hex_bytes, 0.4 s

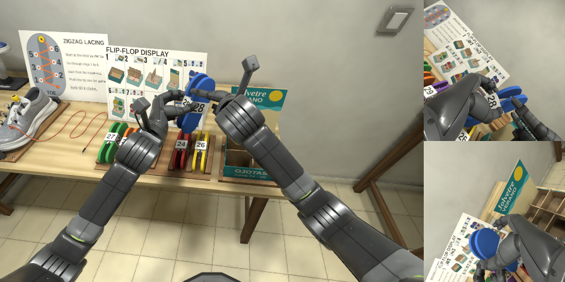R -9 332 473, -69 20 69, 67 53 52, 83, tips 15 -2 124, 24 96 126, 6 96 125, -10 40 66, -22 39 59. L -68 349 465, 77 16 62, 63 0 -78, 33, tips 15 -23 124, 23 -72 125, 6 -72 125, -10 -42 56, -22 -42 51. Base. Head 0 48. Camera 1464, 0 75 67, 100 0 0

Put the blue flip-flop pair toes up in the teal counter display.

7FA7F888E80080080071B8028268008037DB8007FF7D2801800800800800800800800800800800800800CF4800800800800800800800800800800800800800800800800800800800800
